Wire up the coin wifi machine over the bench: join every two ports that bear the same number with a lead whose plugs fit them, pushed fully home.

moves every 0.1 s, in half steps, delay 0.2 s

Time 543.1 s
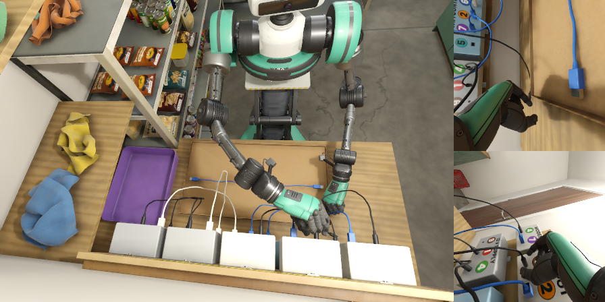C564 R534663269531564430588453496016t515525625i515569625m507543571r490541564l479539559e462676370 L574748298542577452575501566010t515470625i515435626m507456574r490460566l479461559e602726412

R500500500r500499501 L476502447496466491500e458484438
L474504430496474491500e481466418
L474506421496484496500e495454409
L484508432497492499500e501456426
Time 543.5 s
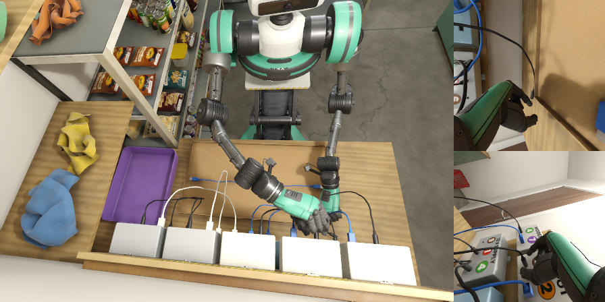C564 R534663269531564430588453496016t515525625i515569625m507543573r490541565l478539560e462676370 L571748291557573462556500583010t515470625i515435626m507456574r490460566l479461559e590726404

L492508453e501466448
L499504476500500500500e503480474
L501500493e505494491
hold
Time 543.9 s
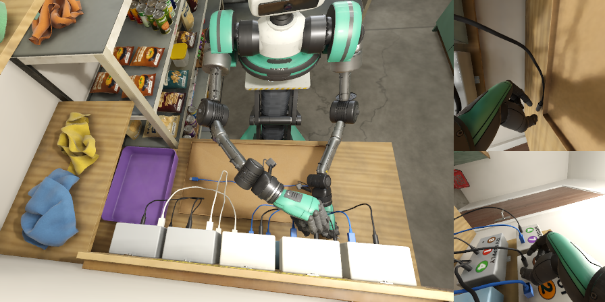C564 R534663269531564430588453496016t515525625i515569625m507543574r490540566l478539560e462676370 L567750277562571465549500587009t515470625i515435626m507456574r490460566l479461559e589717389

hold
hold
hold
hold
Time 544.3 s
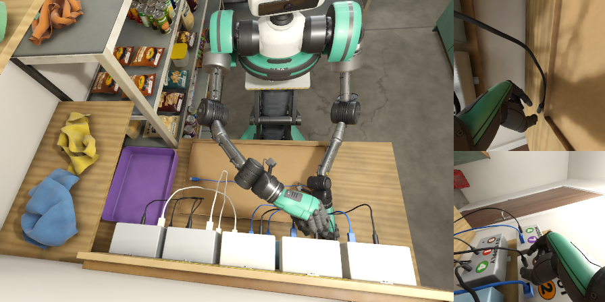C564 R534663269531564430588453496016t515525625i515569625m507543574r490540566l478539560e462676370 L567750276562571465549500587009t515470625i515435626m507456574r490460566l479461559e590716388

hold
hold
L501498502
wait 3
L499508498
L498516496
L498518496
L499518498
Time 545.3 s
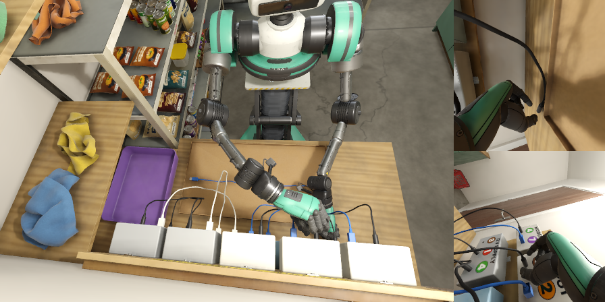C564 R534663269531564430588453496016t515525625i515569625m507543574r490540566l478539560e462676370 L568751276562571465549500587009t515470625i515435626m507456574r490460566l479461559e590716388

L500520500
L500518500e505496497
L501510502
Lt502500500
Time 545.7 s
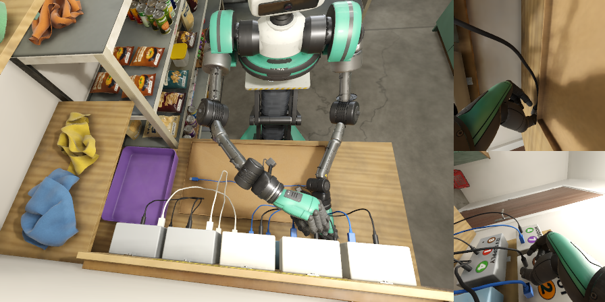C564 R534663269531564430588453496016t515525625i515569625m507543574r490540566l478539560e462676370 L567755276562571465549500587009t515470625i515435626m507456574r490460566l479461559e589717388

hold
Lt503500500
Lt503500500i500501499
L503502501
L503500501t503497500i501504500
L502500499t502495500
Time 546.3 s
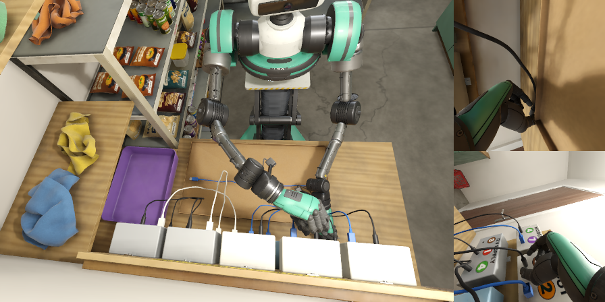C564 R534663269531564430588453496016t515525625i515569625m507543574r490540566l478539560e462676370 L567755276562571465549500587009t513469624i515436625m507456574r490460566l479461559e590716387

hold
Lt500496500i500504500
Lt500496500i500505500
Lt500496500
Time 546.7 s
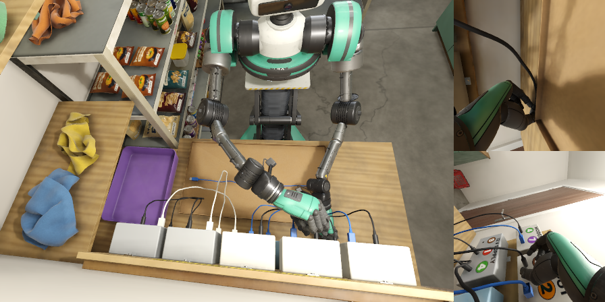C564 R534663269531564430588453496016t515525625i515569625m507543574r490540566l478539560e462676370 L567755275562571465549500587003t515465624i516439626m507456574r490460566l479461559e590716387

Lt500499500i500503499
Lt501495498i501507497m500500499r500500499l500500499
Lt501491497i502511496m500500497r500500497l500500497
Lt501490496i502511496l501500497
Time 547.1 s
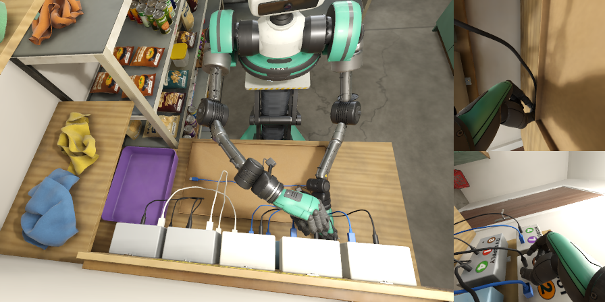C564 R534663269531564430588453496016t515525625i515569625m507543574r490540566l478539560e462676370 L567755275562571465549500587001t515464625i515440626m507456574r490460566l479461559e590716387

Lm500500497r500500497
Lt501491497i502511497m500500497r500500497l501499497
Lm500500497
L501502502m500500497r500500497
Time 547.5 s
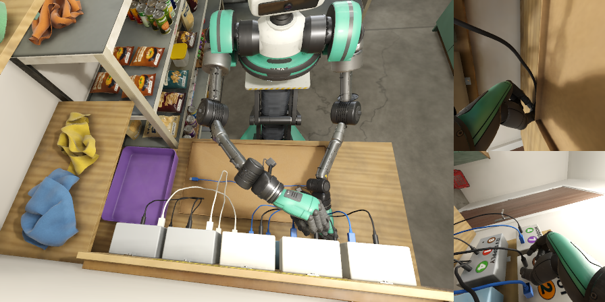C564 R534663269531564430588453496016t515525625i515569625m507543574r490540566l478539560e462676370 L567755275562571465549500587000t515463624i516441625m507456571r490460562l479461556e590716387

Lm500500497r500500497l500500498
hold
Lm500500497r499499497l500499498
L501500502
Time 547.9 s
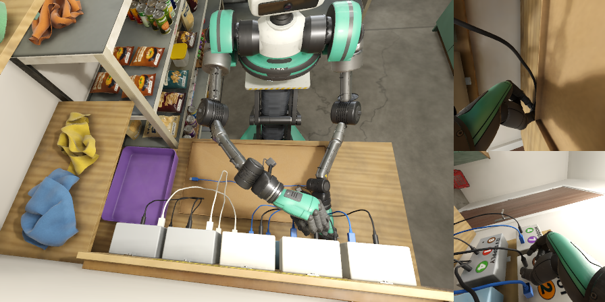C564 R534663269531564430588453496016t515525625i515569625m507543574r490540566l478539560e462676370 L567755275562571465549500587000t515463624i516441626m507456567r491460559l479460553e590716387

L502486508t502490497i502512496m500500497l500499499
L502470517m500499498r500499499l500499499
L508462534499508503500t501493498i501508497m500499498
L515468553497518504500t501496499i501505498m500499500r500499500
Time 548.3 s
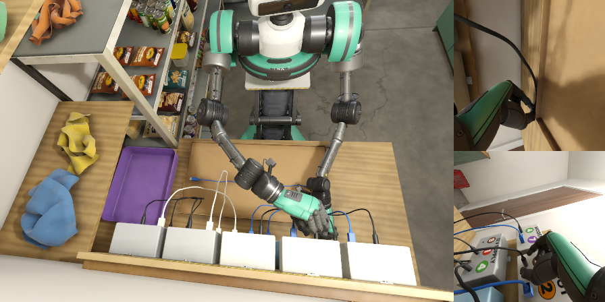C564 R534663269531564430588453496016t515525625i515569625m507543574r490540566l478539560e462676370 L568754277562571465549500587000t515463624i516442626m507456564r490459557l479459552e590716388

L519478557497528504500t501495498m500500502r500499501l500500501
L520486550498534505500t501493498i501507498
L520490539496534506500t501492498i501508498m500501501
L517494530496532506500t501491497i501509497m500500499r500500499
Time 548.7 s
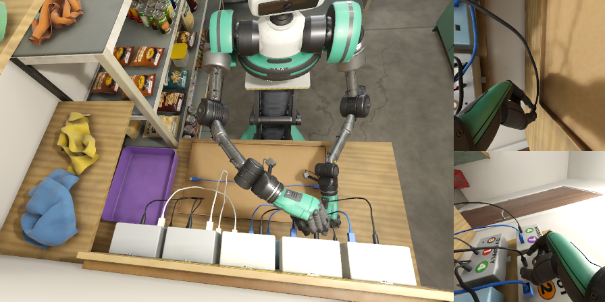C564 R534663269531564430588453496016t515525625i515569625m507543574r490540566l478539560e462676370 L570748287554572455562503579001t515464624i516442626m507455564r490458557l478459552e602719396

L513496522498532505500t501490497i501511497l500500499
L512496519499532507500t501489496i502512496r500499499
L511496513499532507500m500500499
L510496506496532506500
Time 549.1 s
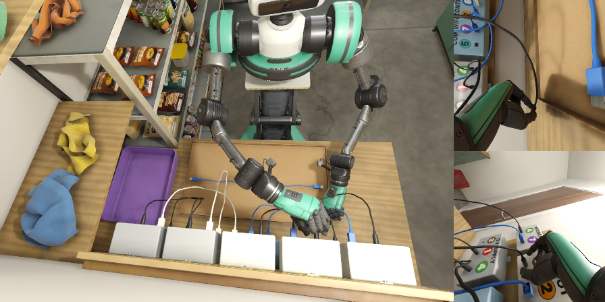C564 R534663269531564430588453496016t515525625i515569625m507543574r490540566l478539560e462676370 L573747292538573443578507562000t515463624i516442626m507455564r490458557l478459552e617716404

L510496502496532506500
L508496498498532505500
L508496494499532507500
L507494492499530507500
